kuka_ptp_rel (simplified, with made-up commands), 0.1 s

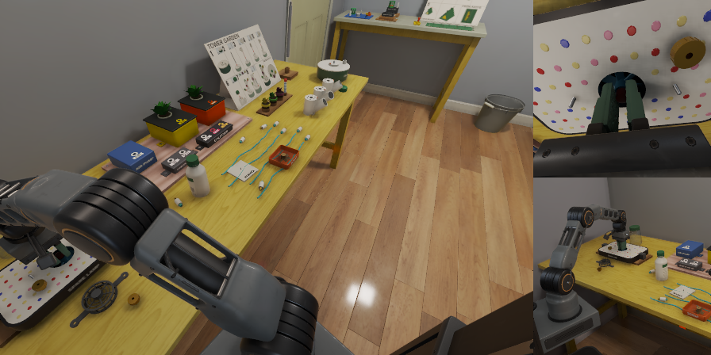R joints -25 40 72 -1 67 13, 565 233 54, 2 0 -100, -22 98 0, 13. Torso joints 289. Base. Camera -7 105 588, 49 -53 -69, -73 -68 0

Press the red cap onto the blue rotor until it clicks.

PTP_REL {A1 -0.11, A2 0.16, A3 0.27, A4 -0.01, A5 -0.41, A6 0.12}
GRIP(6.1)
